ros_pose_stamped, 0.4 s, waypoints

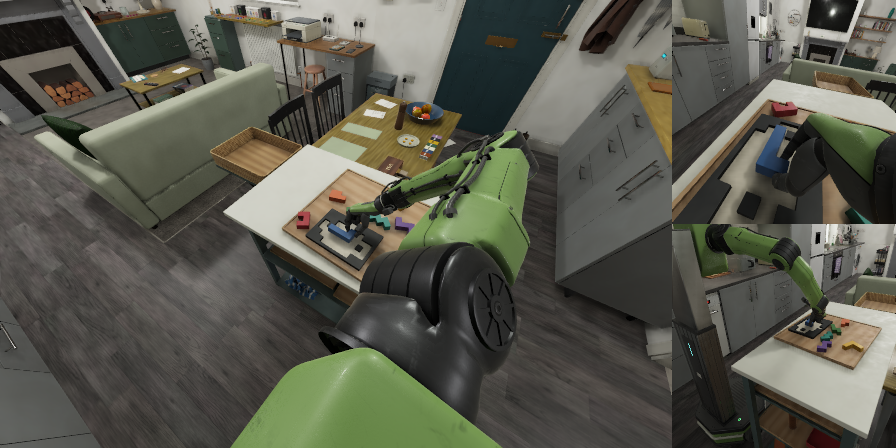R 331 -476 54, 1 42 -91, 100 0 1, 9, tips 15 29 124, 15 62 125, 7 45 62, -10 43 56. Base. Head -53 52. Camera 95 -61 698, 37 -50 -78, -80 -60 0
pose: {position: {x: 0.3315, y: -0.4760, z: 0.0542}, orientation: {x: -0.689, y: -0.691, z: -0.155, w: 0.150}}
gripper: {position: 0.0091}
thumb: {thumb_x: 0.0153, thumb_y: 0.0294, thumb_z: 0.1239}
index: {index_x: 0.0153, index_y: 0.0618, index_z: 0.1254}
middle: {middle_x: 0.0068, middle_y: 0.0453, middle_z: 0.0625}
ring: {ring_x: -0.0101, ring_y: 0.0425, ring_z: 0.0561}
base: {forward: 0.0000, left: 0.0000, turn_left: 0.000}
head: {pan: -0.930, tilt: 0.902}

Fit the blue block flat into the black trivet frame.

pose: {position: {x: 0.3313, y: -0.4746, z: 0.0478}, orientation: {x: -0.692, y: -0.695, z: -0.144, w: 0.134}}
gripper: {position: 0.0000}
thumb: {thumb_x: 0.0168, thumb_y: 0.0431, thumb_z: 0.1200}
index: {index_x: 0.0173, index_y: 0.0488, index_z: 0.1214}
middle: {middle_x: 0.0068, middle_y: 0.0453, middle_z: 0.0624}
ring: {ring_x: -0.0101, ring_y: 0.0426, ring_z: 0.0560}
